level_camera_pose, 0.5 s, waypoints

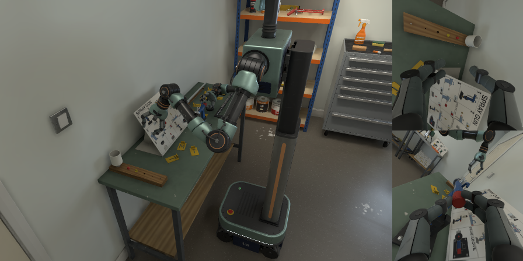R 34 814 1478, -40 0 -92, -61 -75 27, 15, tips 0 -17 145, 12 14 146, -12 17 146. L -252 716 1069, -51 86 4, -84 -50 20, 45, tips 0 32 145, 12 -31 146, -12 -31 146. Base. Camera 979, -2 57 82, 100 3 0
R508704620460500408439425527015t500500500i500500500m500500500 L437679517449586504416450520045t500500500i500500500m500500500 B500500500

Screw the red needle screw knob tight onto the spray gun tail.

R508704620460501409412527539001t500519491i500487495m500483494 L437679517450586503416450520045
